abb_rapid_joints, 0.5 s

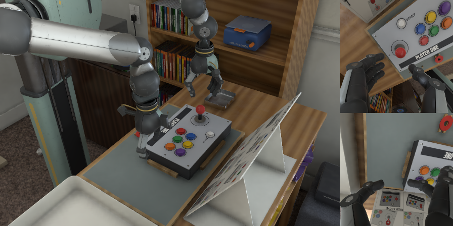R joints 115 42 -126 101 -66 16 52, 544 -269 150, 0 3 -100, -7 100 3, 47, tips 0 -35 132, 23 98 133, 0 30 131, -23 98 133. L joints 114 4 -123 77 -65 29 -155, 598 28 186, 1 0 -100, -74 -67 0, 55, tips 0 37 145, 23 -35 147, 0 -35 147, -23 -35 147. Torso joints 789. Base. Camera 911 -903 819, -34 72 -60, 91 41 -2
T_ROB_R: MoveAbsJ [115.3,41.9,-126.5,100.7,-66.2,15.5,52.1], vmax, fine, tool0;
T_ROB_R: g_MoveTo 47.4;
T_ROB_R: Set_thumb [0.0,-34.8,131.7];
T_ROB_R: Set_index [23.0,98.3,133.0];
T_ROB_R: Set_middle [0.0,30.2,130.6];
T_ROB_R: Set_ring [-23.0,98.3,133.0];
T_ROB_L: MoveAbsJ [113.5,4.2,-122.8,77.0,-64.5,29.1,-155.0], vmax, fine, tool0;
T_ROB_L: g_MoveTo 54.5;
T_ROB_L: Set_thumb [0.0,37.3,144.9];
T_ROB_L: Set_index [23.0,-35.0,146.6];
T_ROB_L: Set_middle [0.0,-35.0,146.6];
T_ROB_L: Set_ring [-23.0,-35.0,146.6];
Set_torso [789.1];
Set_base [0.0,0.0,0.0];

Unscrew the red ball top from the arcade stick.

T_ROB_R: MoveAbsJ [115.3,41.8,-126.4,100.9,-66.2,15.4,52.4], vmax, fine, tool0;
T_ROB_R: g_MoveTo 48.5;
T_ROB_R: Set_thumb [0.0,-34.0,129.6];
T_ROB_R: Set_index [23.0,102.0,129.2];
T_ROB_R: Set_middle [0.0,32.9,131.2];
T_ROB_R: Set_ring [-23.0,102.0,129.2];
T_ROB_L: MoveAbsJ [110.7,-0.1,-124.4,73.1,-61.7,28.9,-159.2], vmax, fine, tool0;
T_ROB_L: g_MoveTo 54.9;
T_ROB_L: Set_thumb [0.0,37.1,145.5];
T_ROB_L: Set_index [23.0,-35.9,146.4];
T_ROB_L: Set_middle [0.0,-35.9,146.4];
T_ROB_L: Set_ring [-23.0,-35.9,146.4];
